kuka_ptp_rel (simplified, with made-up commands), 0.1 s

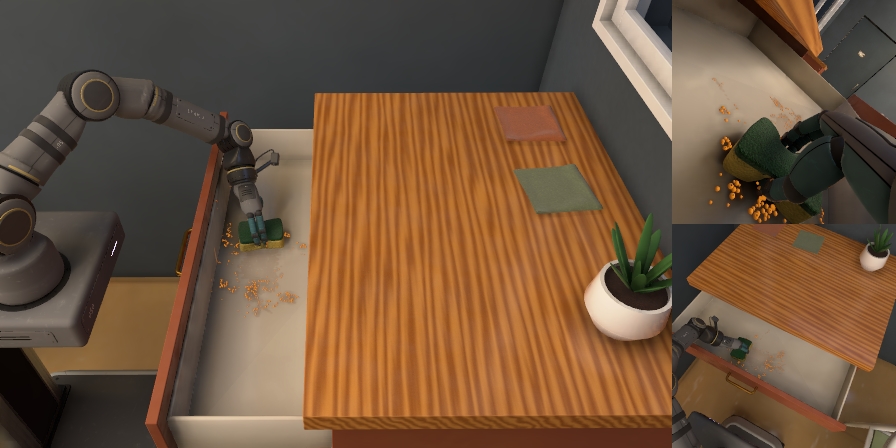R joints -62 61 -28 78 -21 71 138, 467 189 18, 17 -22 -96, 13 -96 24, 36, tips 12 15 104, 18 64 106, 4 64 106. Torso joints 493. Camera 624 -684 916, 0 71 -71, 100 -1 0

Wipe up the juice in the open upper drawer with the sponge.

GRIP(21.1)
